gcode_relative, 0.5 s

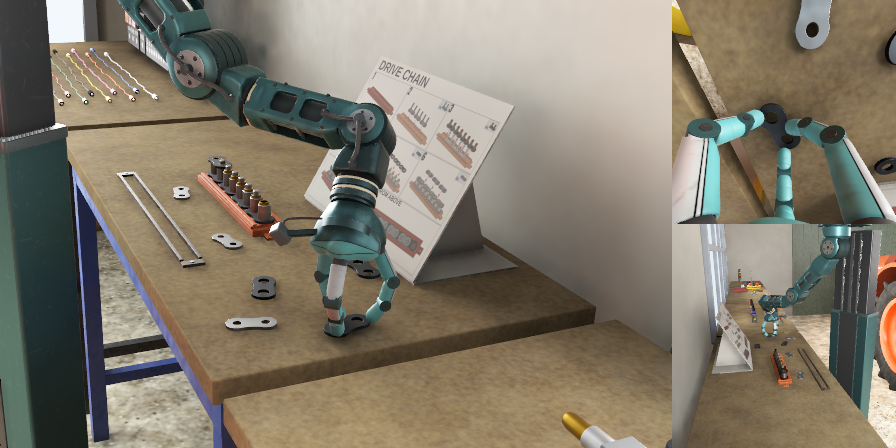R 28 -513 21, 0 0 -100, 97 24 0, 39, tips 0 -36 151, 9 5 151, -32 19 152. Base. Camera -903 -1024 551, 81 46 -35, 51 -86 4

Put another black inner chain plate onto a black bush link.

G91 G1 X-0.2 Y0.5 Z26.8 A0.0 B0.0 C0.0 S24.4
